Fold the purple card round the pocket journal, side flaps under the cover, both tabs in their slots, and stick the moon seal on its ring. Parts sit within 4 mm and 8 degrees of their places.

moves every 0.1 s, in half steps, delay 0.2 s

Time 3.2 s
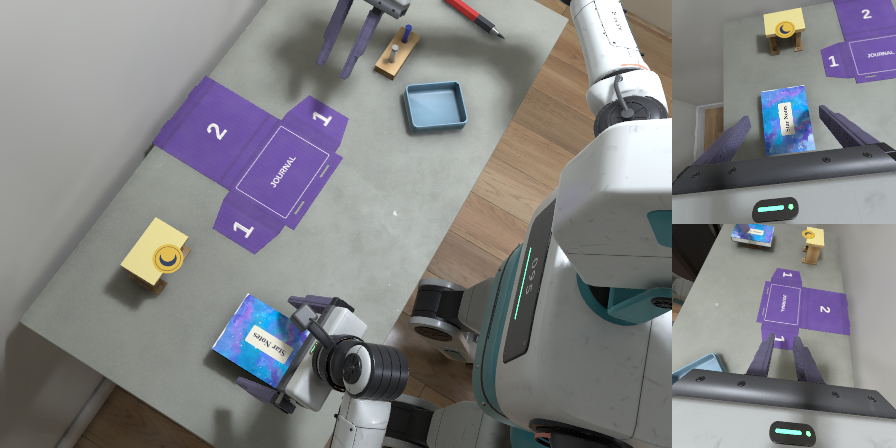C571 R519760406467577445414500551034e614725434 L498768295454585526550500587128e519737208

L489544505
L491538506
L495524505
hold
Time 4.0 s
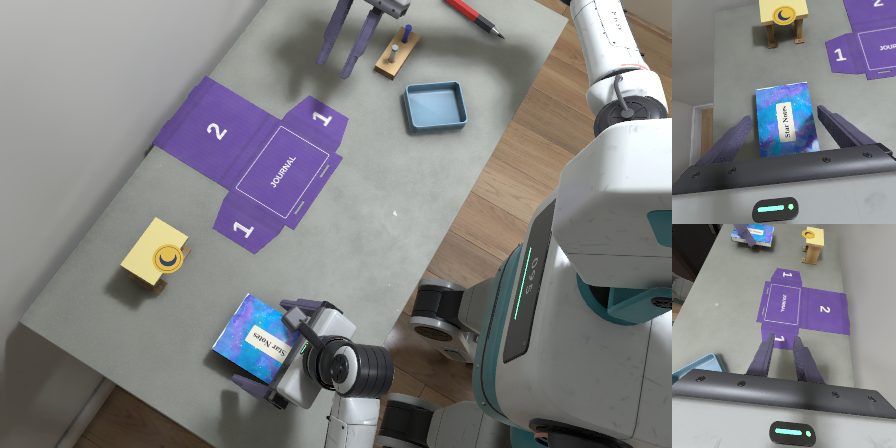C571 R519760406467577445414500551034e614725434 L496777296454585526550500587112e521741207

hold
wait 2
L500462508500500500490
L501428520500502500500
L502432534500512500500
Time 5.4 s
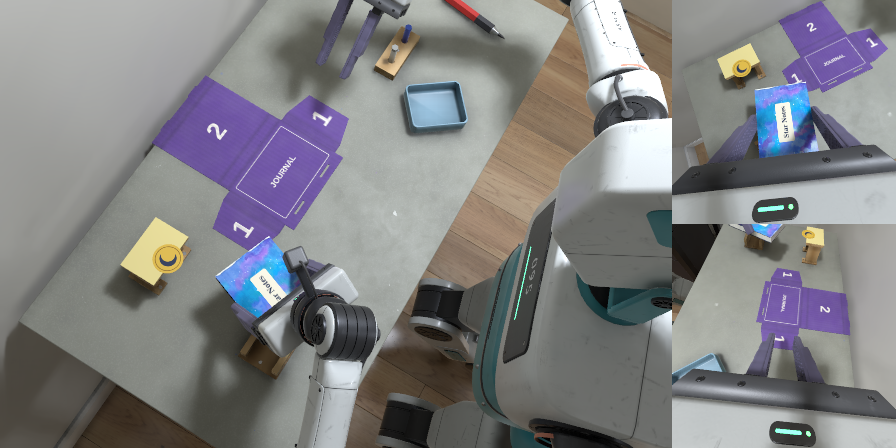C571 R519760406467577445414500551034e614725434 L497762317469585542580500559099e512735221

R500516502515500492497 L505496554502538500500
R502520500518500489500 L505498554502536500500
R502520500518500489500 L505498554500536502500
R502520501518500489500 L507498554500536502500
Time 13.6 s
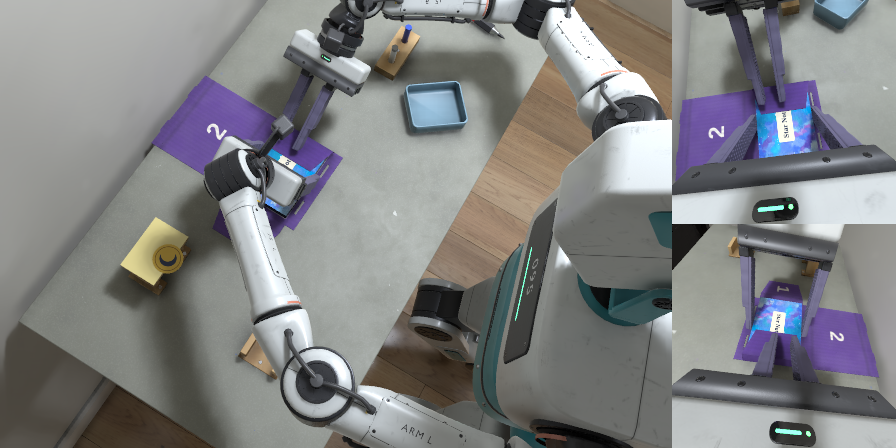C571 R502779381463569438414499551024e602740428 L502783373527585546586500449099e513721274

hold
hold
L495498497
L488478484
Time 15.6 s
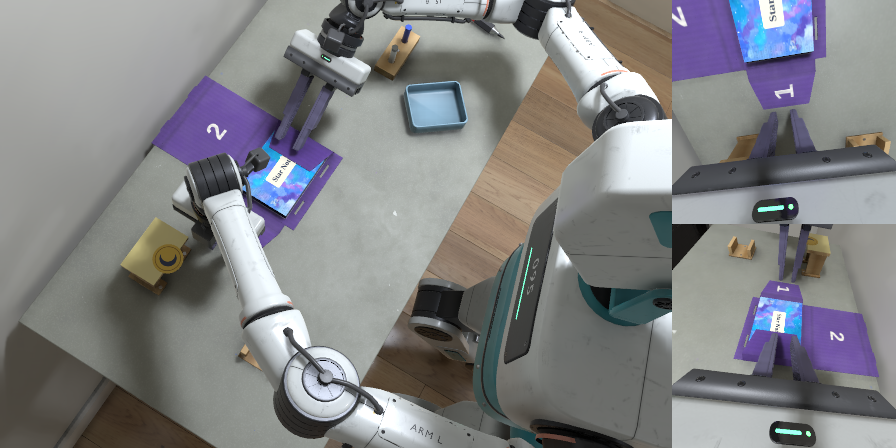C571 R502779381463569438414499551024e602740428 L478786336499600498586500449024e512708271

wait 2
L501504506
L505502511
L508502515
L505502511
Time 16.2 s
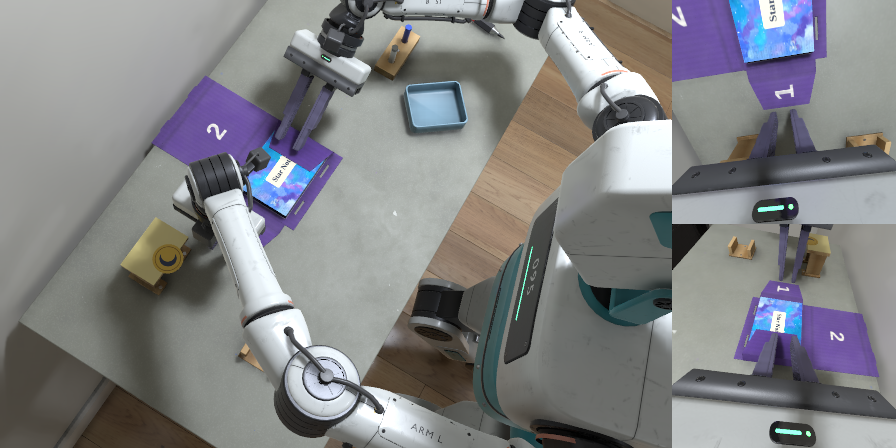C571 R502779381463569438414499551024e602740428 L478786336499600498586500449024e512708272

L502500508
L501498506
L501492506
L502486508504500499500
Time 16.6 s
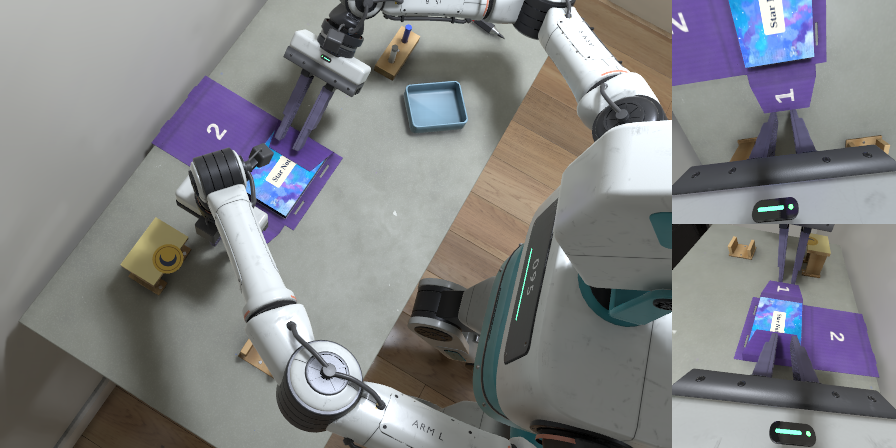C571 R502779381463569438414499551024e602740428 L479785337498600497586500449024e512708273

L502484508513500493500
L504484509523500486500
L502486508529500483500
L502486508532500480500
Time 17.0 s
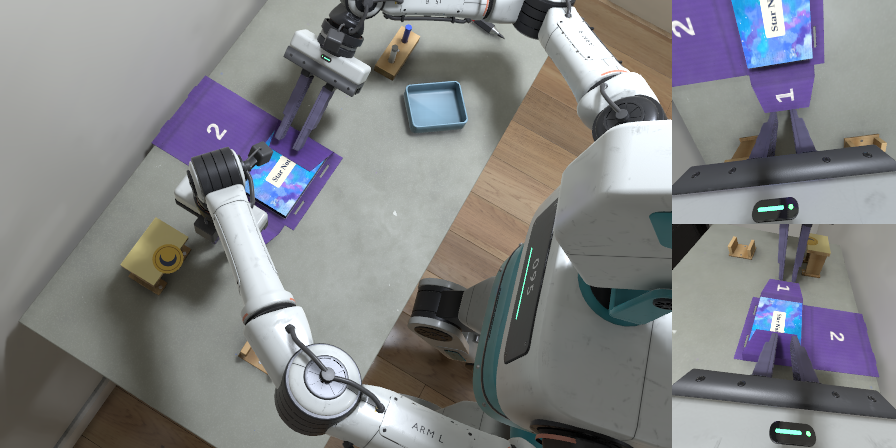C571 R502779381463569438414499551024e602740428 L480782338503600506586500449024e510707268

L504490509534500479500
L505494513534500479500
L508498517532500480500
L509500520532500480500
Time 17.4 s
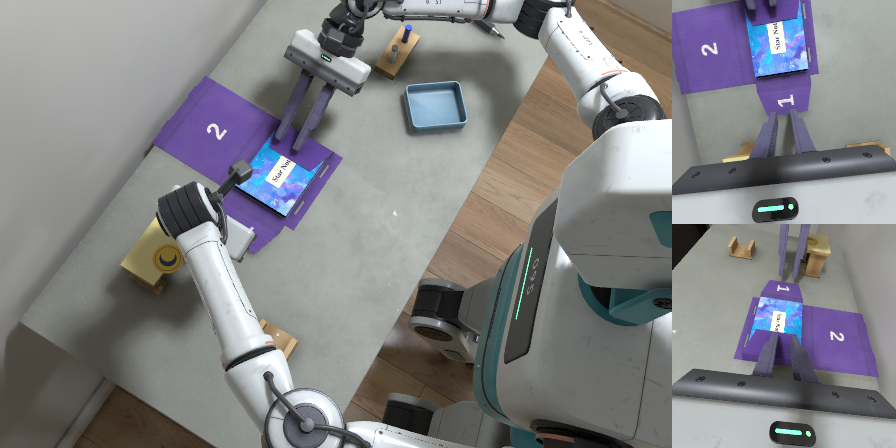C571 R502779381463569438414499551024e602740428 L480779340516595528586500449024e507712256

L512500524532500480500
L513498528531500482500
L519492534522500488500
L522488538
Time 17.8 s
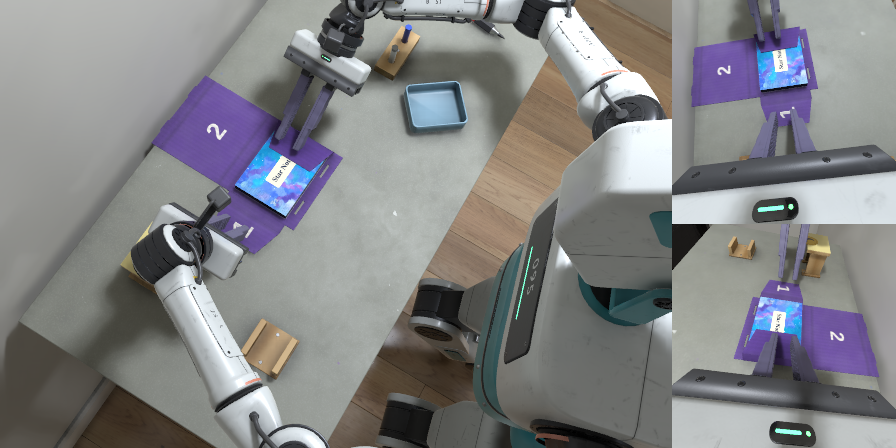C571 R502779381463569438414499551024e602740428 L484779345531580552586500449024e507721250

L525490541491500504500
L523498542478500512500
L520508540477500514500
L517514535482500511500
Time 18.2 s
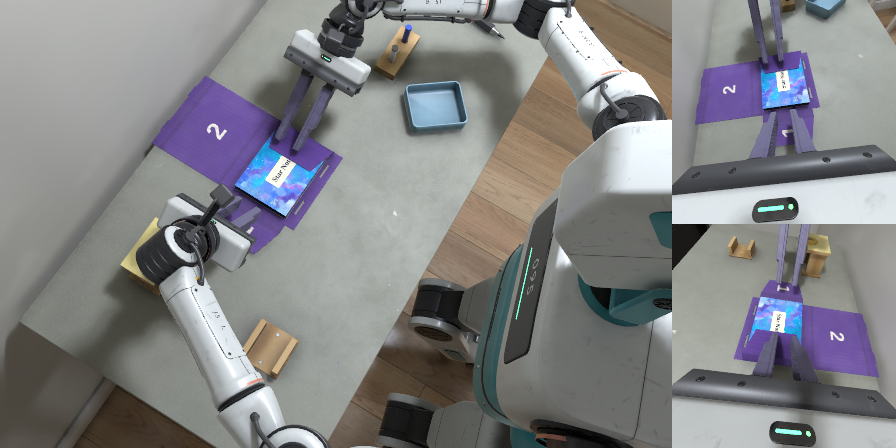C571 R502779381463569438414499551024e602740428 L489777354529582549586500449024e508719257

L514510532500500500500
L509502529518500489500
L504502524525500484500
L500504518525500484500
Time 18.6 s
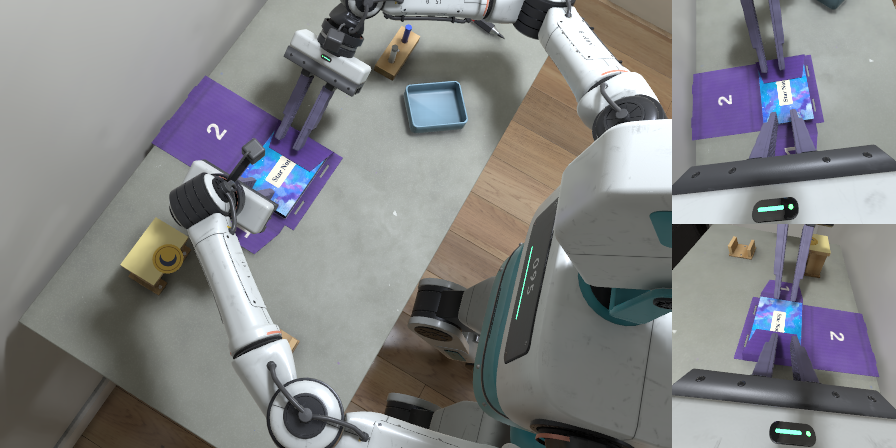C571 R502779381463569438414499551024e602740428 L492778360527585546586500449024e509719263

L499504513517500492500
hold
hold
L500504500500500498500
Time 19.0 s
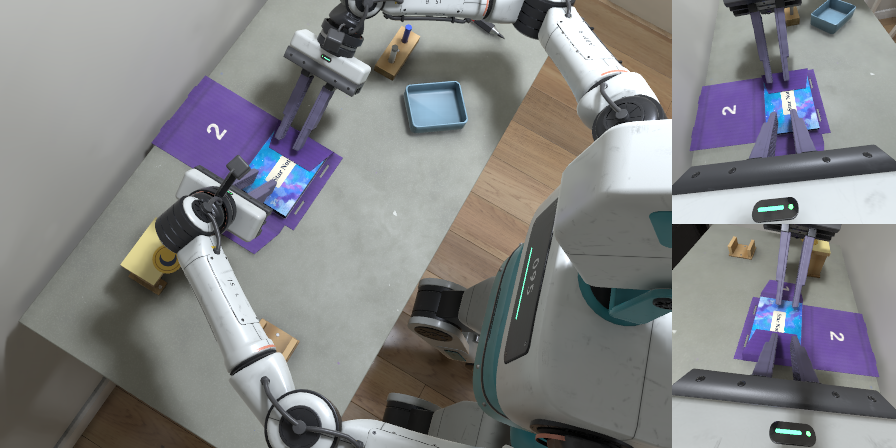C571 R502779381463569438414499551024e602740428 L493778364534574557586500449024e510724262

hold
L498502500
hold
L498498499
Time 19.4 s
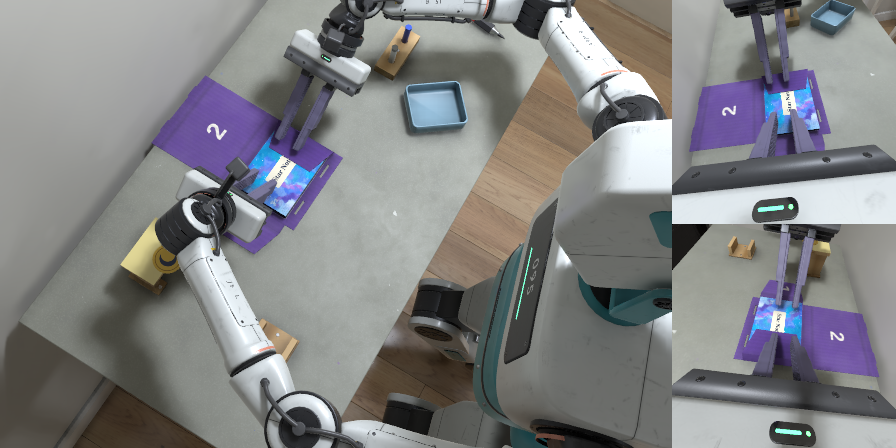C571 R502779381463569438414499551024e602740428 L493778363535574557586500449024e510724262

L493490489495498503500
L486482477488498509500
L484488467479500514500
L480498460473500515500
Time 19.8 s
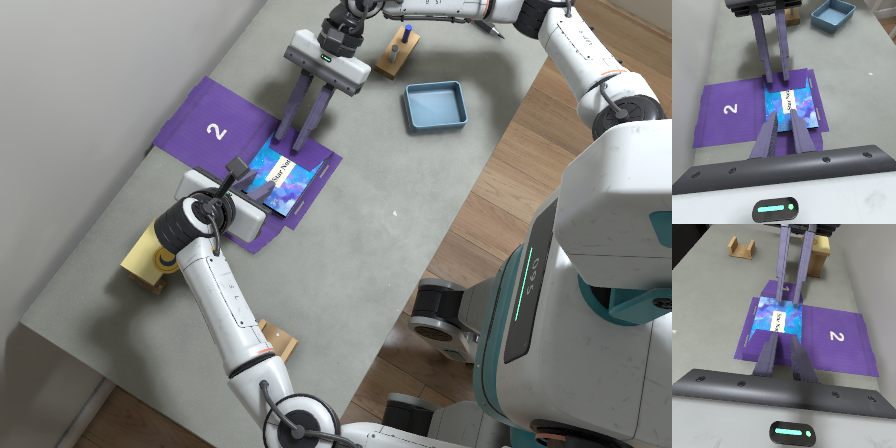C571 R502779381463569438414499551024e602740428 L491776361532578554586501449024e509721260

L477504458471500515500
L477506458471500515500
L478508460471500515500
L478510460471502515500
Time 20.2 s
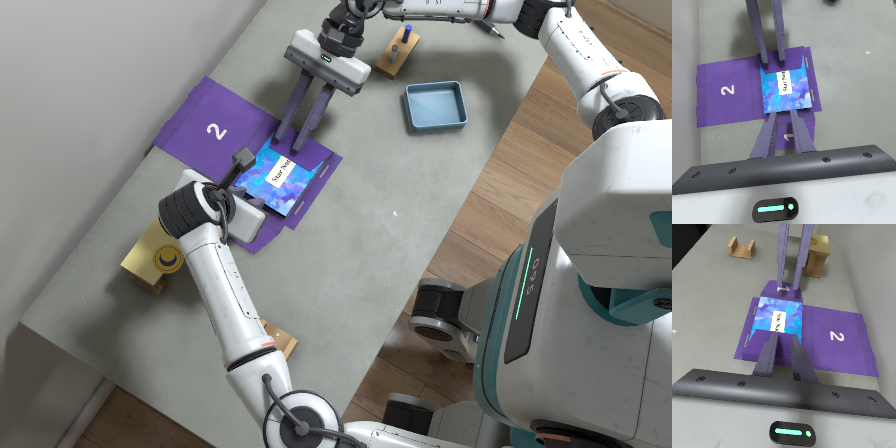C571 R502779381463569438414499551024e602740428 L486776350520592534586500449024e508713261

L476514461471502517500
L474516461471500517500
L476520461471500517500
L476520463471500517500
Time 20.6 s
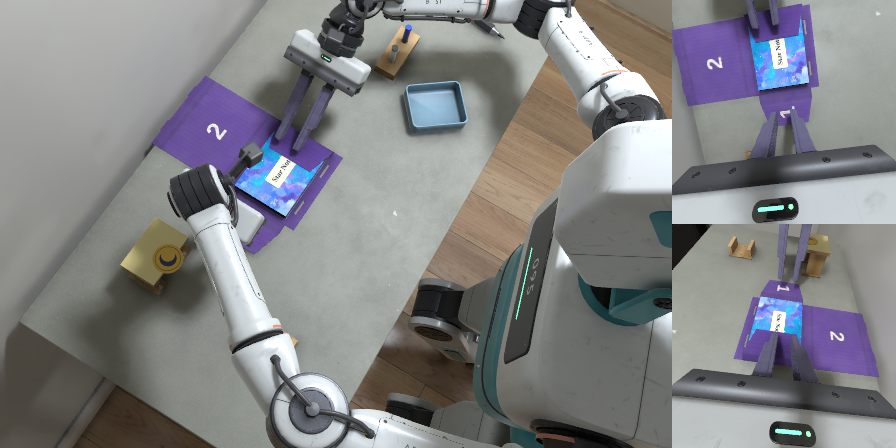C571 R502779381463569438414499551024e602740428 L481779341507599513586500449024e510708265

L483522473478500512500
L488522484485500508500
L494524493491500504500
L499524502
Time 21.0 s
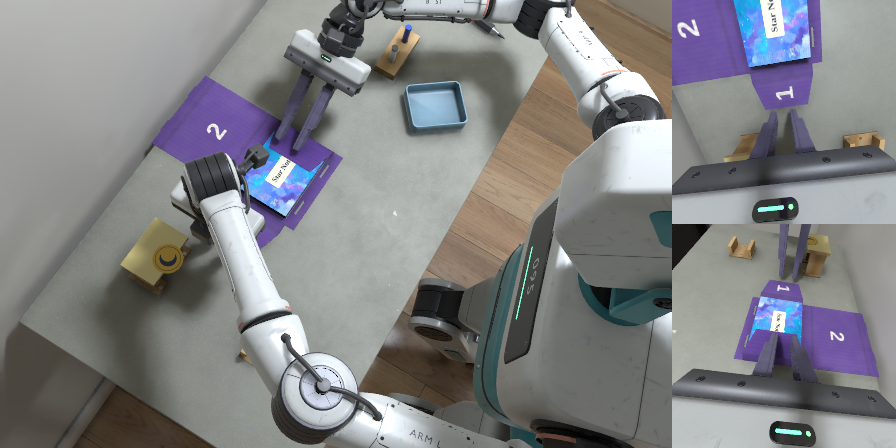C571 R502779381463569438414499551024e602740428 L478783336499600499586500449024e511707270

L502516508
L504506509
L505504513
L508504515
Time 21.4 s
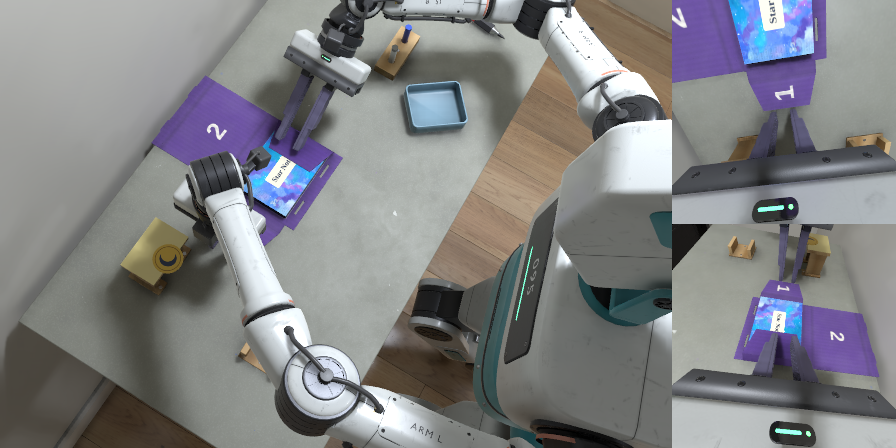C571 R502779381463569438414499551024e602740428 L478786336498600497586500449024e512708272

L505504511
L504504509
hold
hold
L504502509
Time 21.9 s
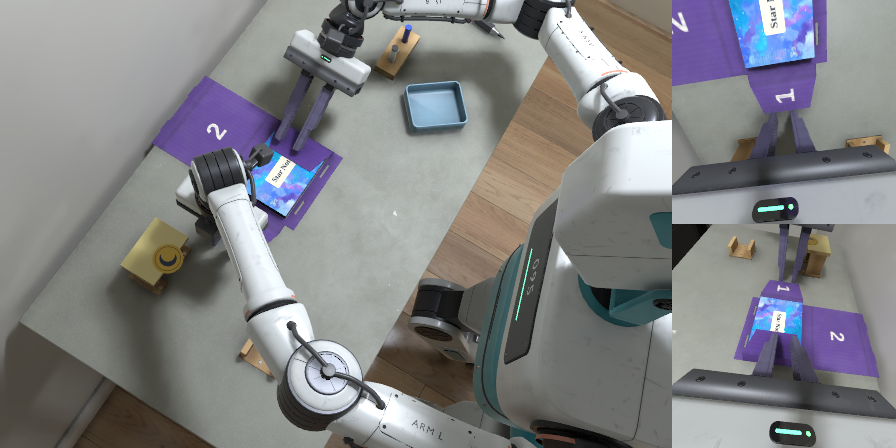C571 R502779381463569438414499551024e602740428 L479786337498600497586500449024e513709273

L504498509
L504492509
L504486509505500497500
L505484511515500492500
L505484511523500486500e484494461
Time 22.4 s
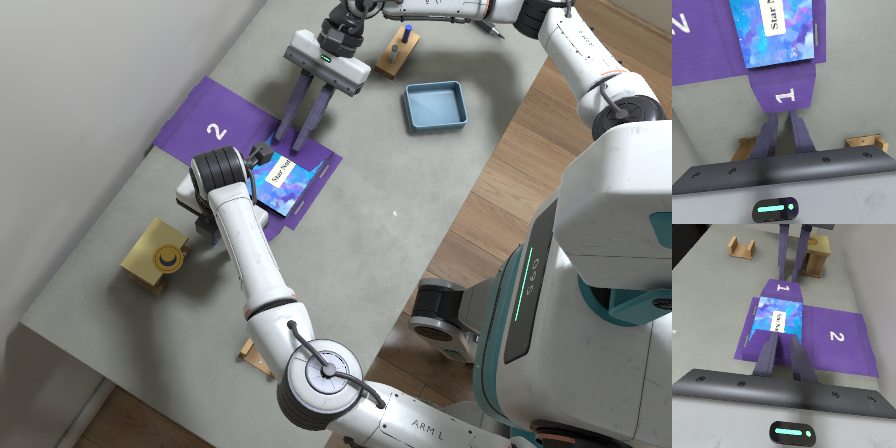C571 R502779381463569438414499551024e602740428 L479784337499600497586500449024e512708272

L505486511531500482500
L507486513534500479500
L508488515534500479500
L509492518534502479500
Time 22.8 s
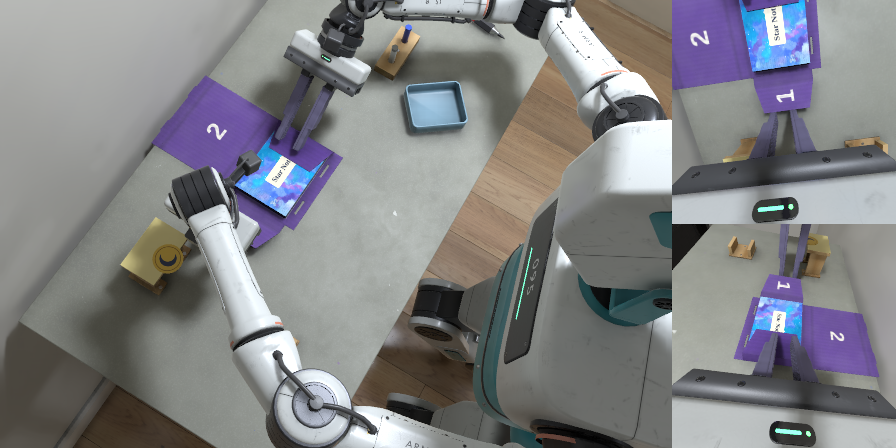C571 R502779381463569438414499551024e602740428 L479780339510598518586500449024e509708261

L512498522534502479500
L514502525534500479500
L515500527534500479500
L515498529533500482500
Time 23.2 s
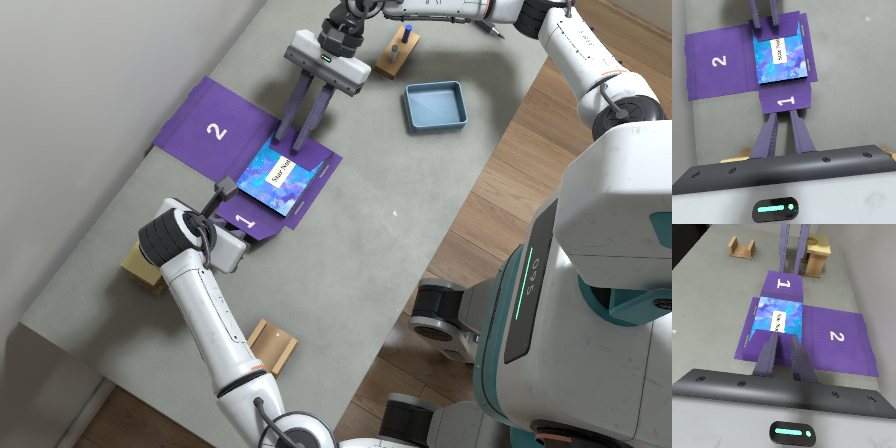C571 R502779381463569438414499551024e602740428 L482779342525588541586500449024e507716252

L517492535521500486500
L520486538
L525488543491500506500
L525498543481500513500
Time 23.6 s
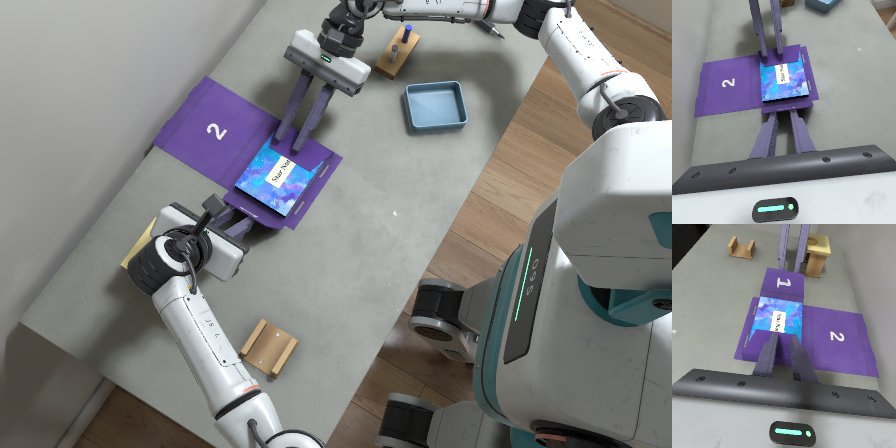C571 R502779381463569438414499551024e602740428 L486777350532578554586500449024e507722252

L522508540477500514500
L517516535482498511500
L512510532500500500500
L507500529518500489500
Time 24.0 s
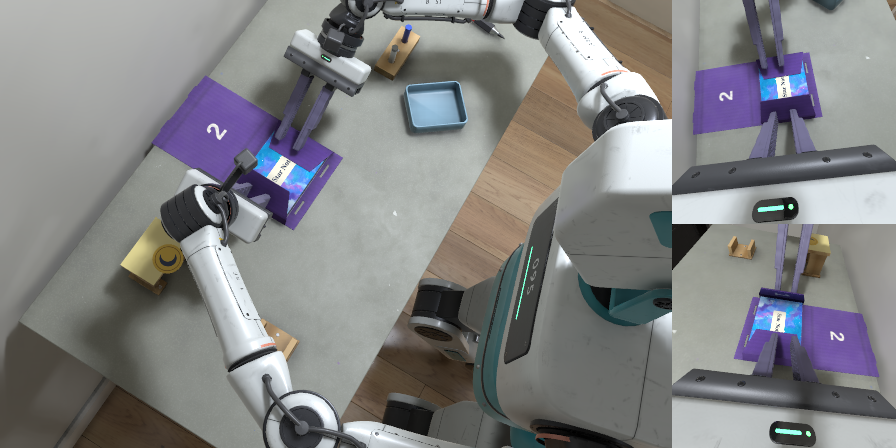C571 R502779381463569438414499551024e602740428 L492778359525587542586500449024e509716263

L506502525527500483500
L503506520527500483500
L501506514518500489500
L499506506
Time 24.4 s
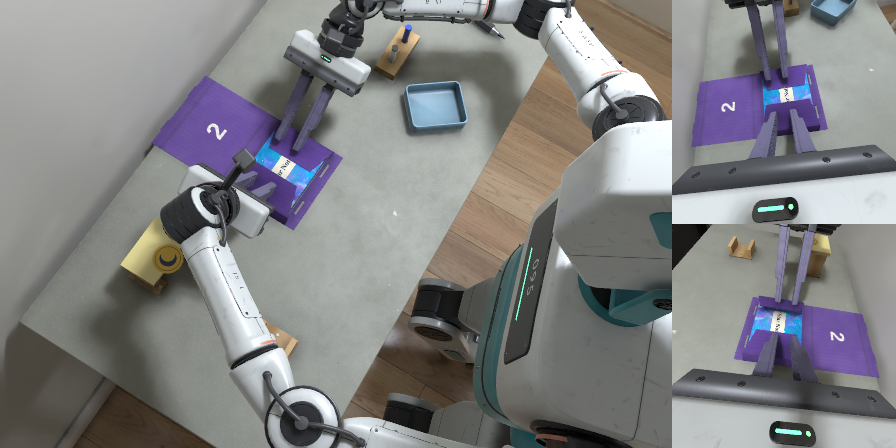C571 R502779381463569438414499551024e602740428 L493778363533576556586500449024e509723262

hold
hold
L507500502500478500514
L515496501500458500521
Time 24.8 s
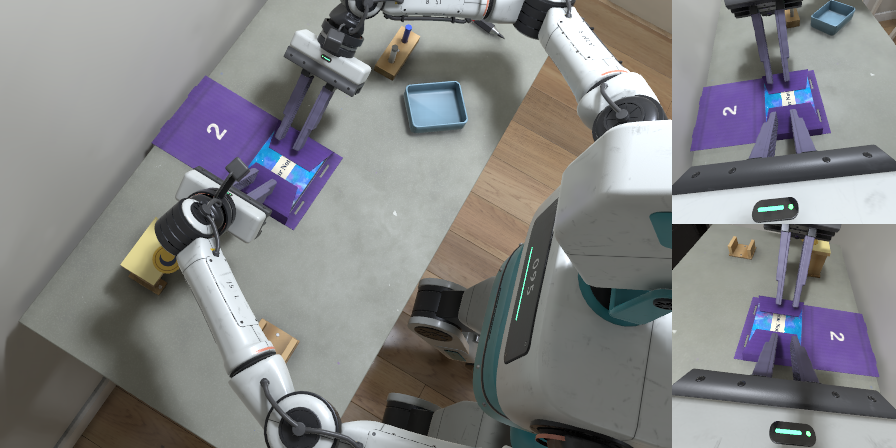C571 R502779381463569438414499551024e602740428 L493778363534574558586500449024e509724262

L522496499500452500500
L523500501498450500528e490450451
L521502503498452499500
L519502503498454499507
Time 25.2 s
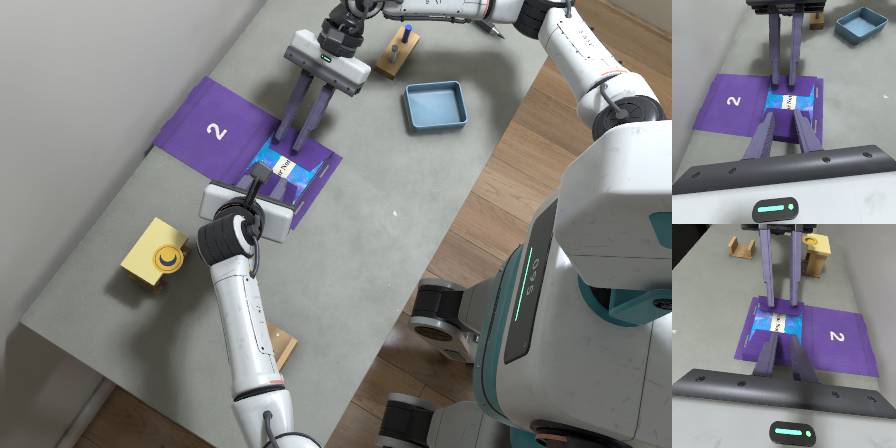C571 R502779381463569438414499551024e602740428 L497777363508575566599501486052e506717247

L519502503497456497500e502446508
L517502504497456497500e502476518
L516504506497454497507e503494528
L515504509498452499500
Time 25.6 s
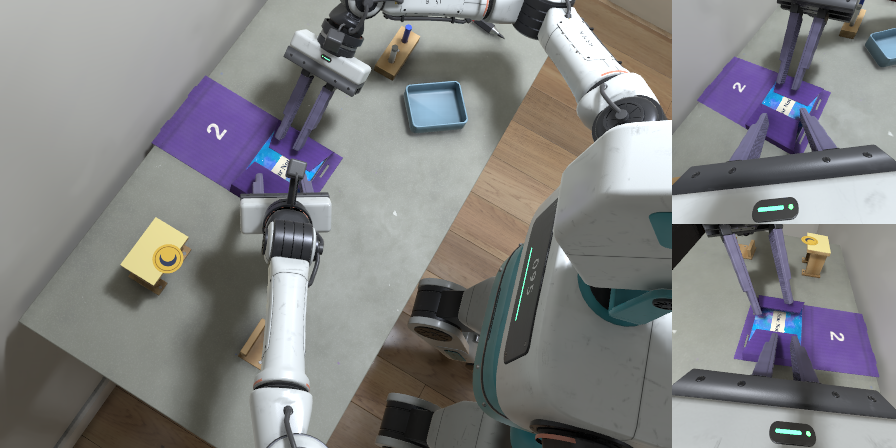C571 R502779381463569438414499551024e602740428 L502777364487576564598500520066e506707248

L513502509498448499507
L511502510497448497500
L509502510499448496507
L508502508499448496500e519502569
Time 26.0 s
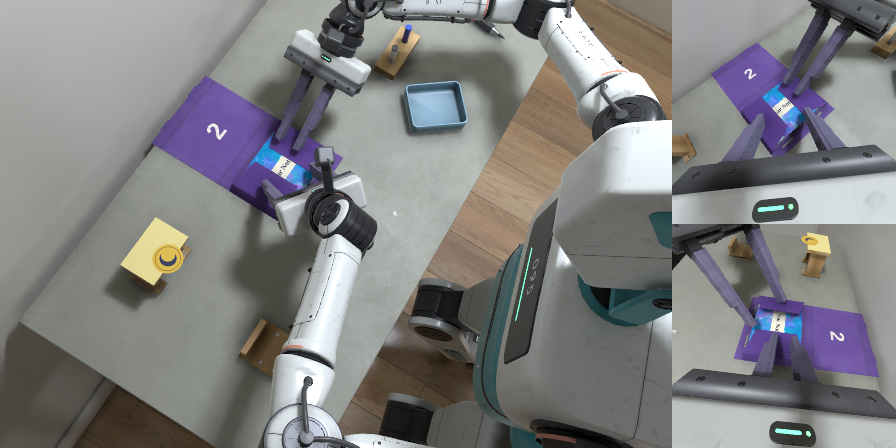C571 R502779381463569438414499551024e602740428 L505777366465577553583500555080e508707258

L506502509499448496500
L506502509497448497500
L506506507498458499500
L501512504500478498500
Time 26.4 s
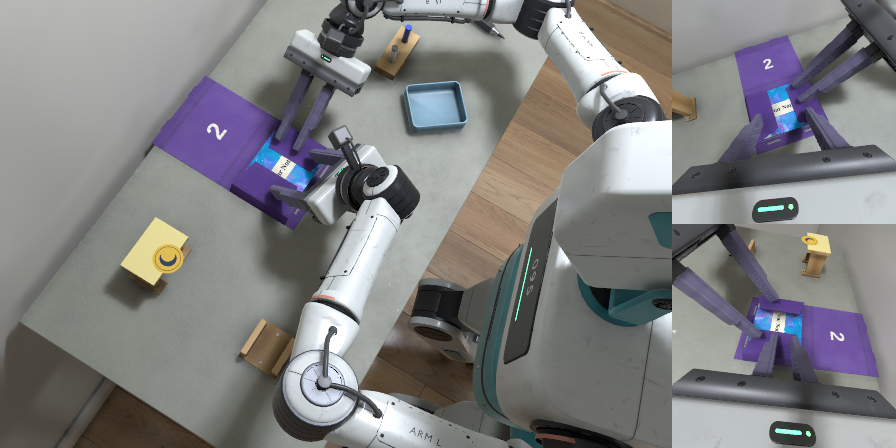C571 R502779381463569438414499551024e602740428 L506777367450578537559500581080e513708274

R502514501503500495504 L498516500
R495486505 L498520500
R482466511503502495540 L500520500
R465468515501504498540 L503518497
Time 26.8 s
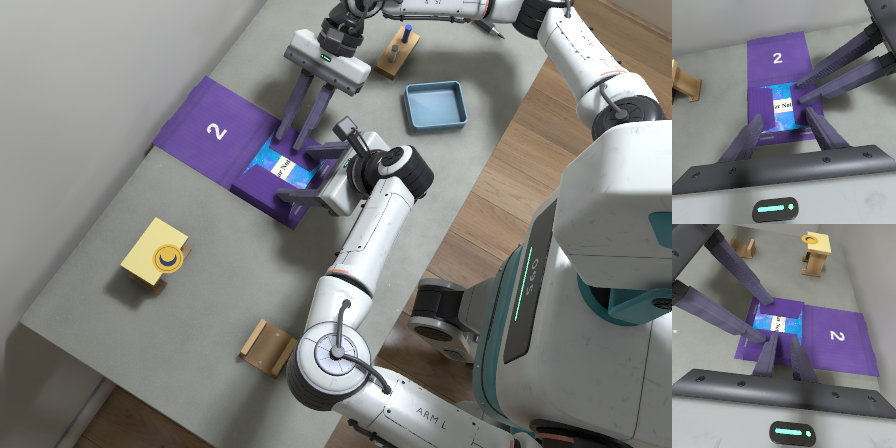C571 R502778382464570439414501551024e601739428 L506779368447579531551500586080e515710278

R455488519499506496540 L511518493
R453498520497506497540 L521518486
R451500520498506499540 L532518480
R450504521500504498540 L536518479
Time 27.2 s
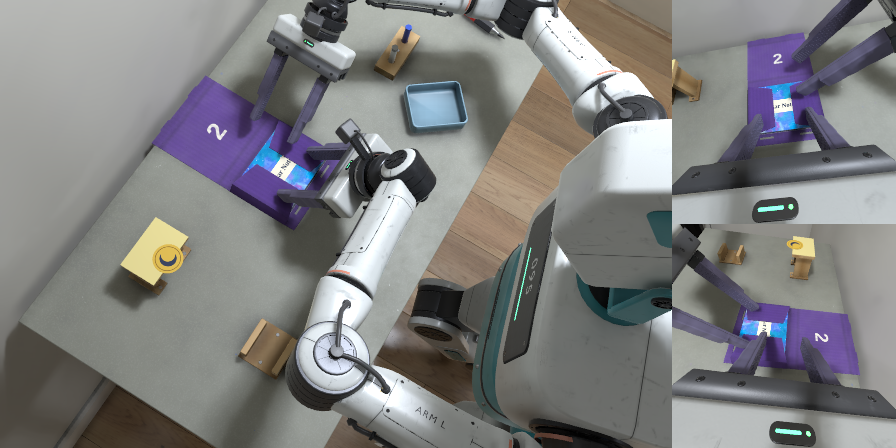C571 R492774386463570439416503555079e592738426 L509779366446578532551500586080e515710278

R448512523500504498539 L528518481
R449522525 L525518484
R456526523 L521520486
R472528513 L511526493
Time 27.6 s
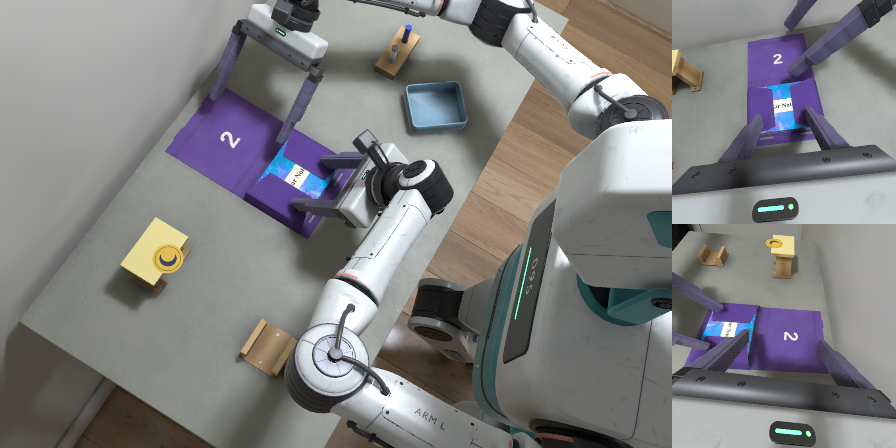C571 R482776390463570439417505556128e581738421 L513779363445577532551500586080e515710278

R489530507 L505530497497500495513
R497530505
R499528502 L503530497497500495526
R498516500
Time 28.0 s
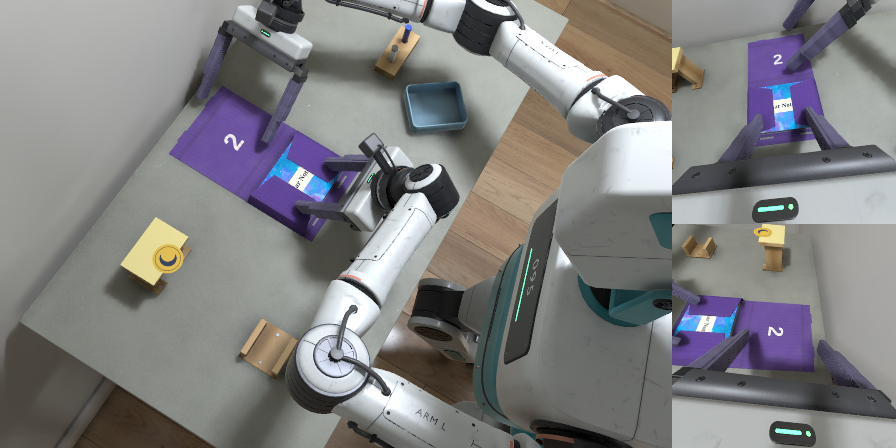C571 R479783392462571440418504556128e577739418 L514779363445577533551500586080e515710278

R498508500 L503532495
hold
L500532494496500493515
hold
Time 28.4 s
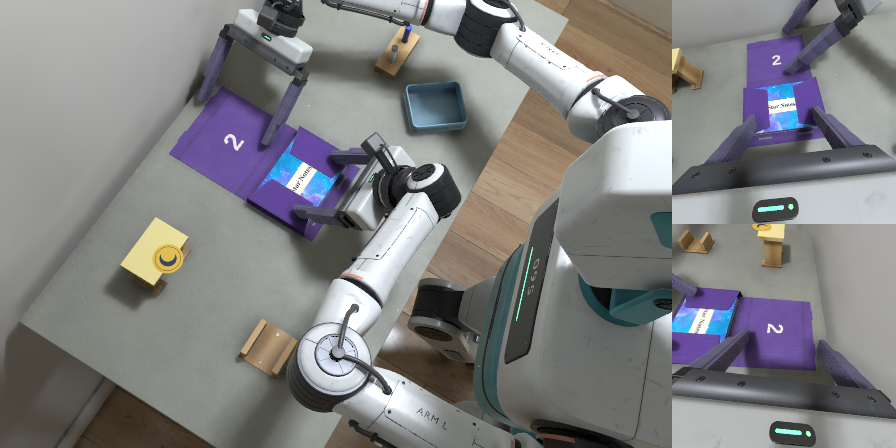C571 R479783392462570440418503557128e578740418 L515779363445576533551500586105e515710278

hold
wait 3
R500506498
R503506495
R507506494
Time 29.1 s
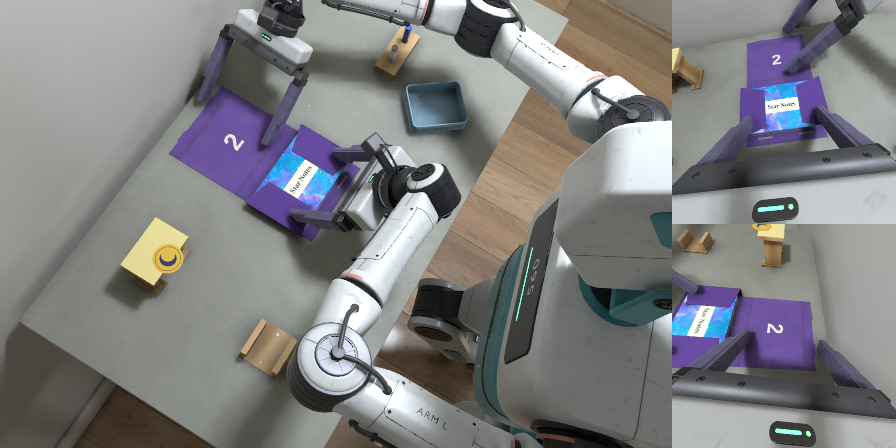C571 R479783392462570440418503557128e578740418 L515779363445577533551500586119e515710278

R511506493
R509504494
R509500494
R507494494
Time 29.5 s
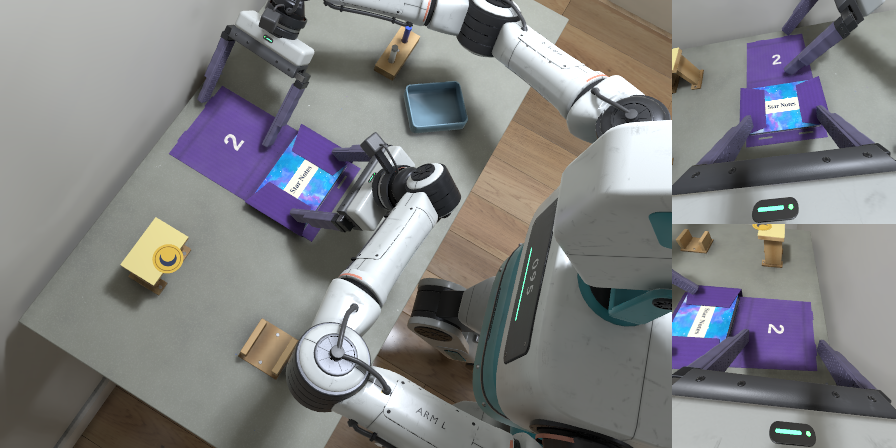C571 R479783392461570441418502557128e580740419 L515779363445577533551500586119e515710278

R507486494
R508476492
R510466491
R514456490
